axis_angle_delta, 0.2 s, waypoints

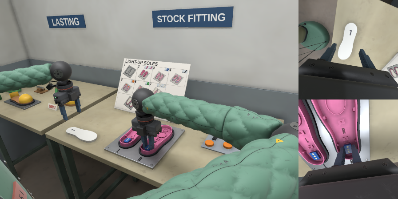R 590 183 31, 1 0 -100, 33 -94 0, 21. L 416 538 114, 0 0 -100, 92 38 0, 71. Base. Camera 191 -419 574, 52 74 -42, 79 -60 -8

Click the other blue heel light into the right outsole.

right position: 0.0 0.0 -0.7; rotation: 0.21 0.97 0.09 0.2; gripper: 1.0
left position: 0.1 0.0 0.0
base: 0.0 0.0 0.0
